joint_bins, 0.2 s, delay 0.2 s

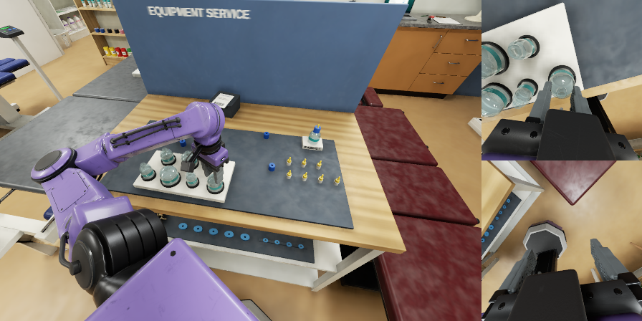R joints 136 73 66 120 -23 -127 96, 401 -300 212, 0 0 -100, -8 -100 0, 94. L joints 142 103 48 137 -43 -130 87, 335 358 95, 0 0 -100, 4 -100 0, 34. Torso joints 696. Base. Head 41 48. Camera 110 52 570, 51 44 -74, 65 -76 0

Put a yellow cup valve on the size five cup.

128 128 128 128 128 128 128 255 129 119 136 124 143 123 135 92 128 128 128 128 128 128
